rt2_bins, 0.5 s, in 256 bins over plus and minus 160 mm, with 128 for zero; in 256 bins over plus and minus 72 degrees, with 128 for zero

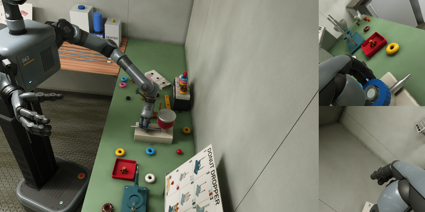R 488 -323 663, 93 37 -3, 37 -93 1, 96, tips 17 -13 122, 29 106 123, 6 107 125, -18 107 121. L 560 264 108, 1 0 -100, -23 97 0, 52, tips 17 -13 123, 27 -82 125, 6 -82 125, -14 -43 56. Base. Camera 913 -716 1171, -20 72 -66, 92 36 12

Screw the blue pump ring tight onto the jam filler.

0 128 128 128 128 128 128 0 128 128 128 128 128 128 128 128 128 128 128 128 129 127 128 128 128 163 90 127 139 128 129 120 128 128 121 128 128 128 129 128 128 128
